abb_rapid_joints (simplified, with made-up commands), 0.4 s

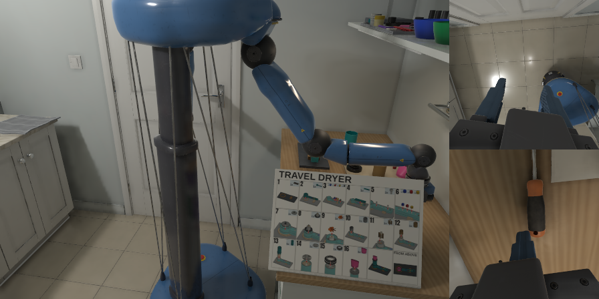R joints 61 31 66 1 -92 76, 352 -699 887, 6 -6 -100, -68 73 -9, 0. L joints 66 5 110 0 -108 -43, 241 576 920, 4 10 -99, 39 -92 -8, 58. Torso joints 738. Base. Camera -721 -939 1547, 61 67 -42, 74 -67 0
T_ROB_R: MoveAbsJ [61.3,30.6,66.3,1.4,-92.1,75.8], v10, fine, tool0;
T_ROB_R: g_MoveTo 0.0;
T_ROB_L: MoveAbsJ [66.0,4.5,110.3,0.0,-108.4,-42.9], v10, fine, tool0;
T_ROB_L: g_MoveTo 58.0;
Set_torso [737.8];
Set_base [0.0,0.0,0.0];

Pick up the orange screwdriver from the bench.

T_ROB_R: MoveAbsJ [64.6,31.9,64.4,-5.5,-94.2,76.3], v200, fine, tool0;
T_ROB_R: g_MoveTo 48.2;
T_ROB_L: MoveAbsJ [65.9,4.6,110.2,0.0,-108.4,-42.8], v10, fine, tool0;
Set_base [0.1,0.0,0.0];
